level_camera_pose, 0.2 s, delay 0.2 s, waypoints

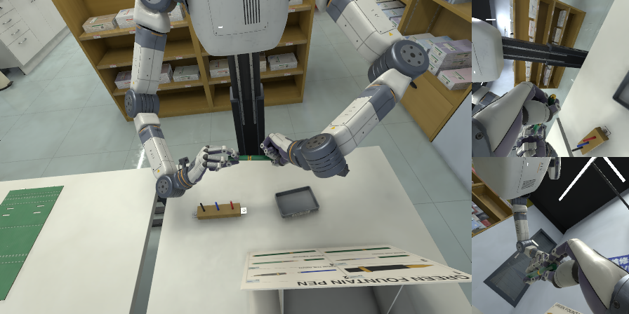R -64 522 431, 99 14 1, 13 -98 17, 5, tips 14 37 125, 24 56 126, 5 59 125, -10 40 59, -21 40 54. L 30 543 426, -63 78 6, -4 4 -100, 0, tips 36 -59 113, 21 -42 66, 5 -40 64, -10 -37 59, -22 -37 55. Base. Camera 755, -9 76 64, 99 11 0
R484630358599514501513402517005t500500500i500500500m500500500r500500500l500500500 L508636356437578506496504400000t500500500i500500500m500500500r500500500l500500500 B500500500

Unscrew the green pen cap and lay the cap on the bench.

R484630358599514502504458591000t503518494i498491497m501494498r500501498l500500499 L508636356437577506496504400000t495482487i499501499
